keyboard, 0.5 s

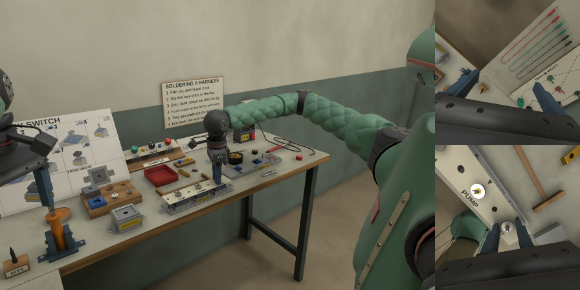R -6 480 898, 0 100 0, -23 0 97, 31. L -329 273 373, 0 100 0, -31 0 -95, 110. Base. Camera 535, 0 37 93, 100 1 0

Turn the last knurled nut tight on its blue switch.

R> q4 x31
